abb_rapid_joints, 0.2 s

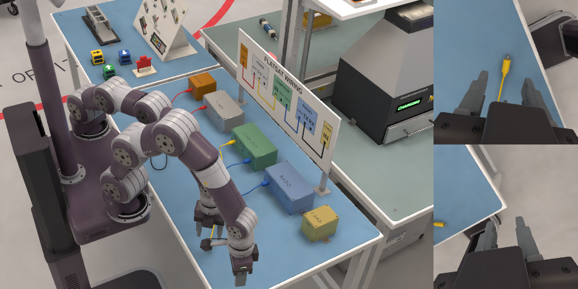R joints 57 20 20 106 0 33 -39, 261 -497 182, 1 -1 -100, -31 -95 1, 32. L joints -62 56 14 67 2 43 -67, 290 -254 71, -3 0 -100, -80 60 3, 55. Torso joints 789. Base. Camera -146 -1153 1349, 34 66 -67, 90 -44 1
T_ROB_R: MoveAbsJ [56.8,19.8,19.9,106.2,0.0,33.3,-38.7], vmax, fine, tool0;
T_ROB_R: g_MoveTo 31.8;
T_ROB_L: MoveAbsJ [-61.8,55.9,14.4,67.4,2.4,43.2,-66.8], vmax, fine, tool0;
T_ROB_L: g_MoveTo 54.5;
Set_torso [789.1];
Set_base [0.0,0.0,0.0];

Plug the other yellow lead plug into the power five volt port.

T_ROB_L: MoveAbsJ [-61.8,56.0,14.7,67.5,1.8,42.2,-65.9], vmax, fine, tool0;
Set_base [-0.1,0.0,0.0];
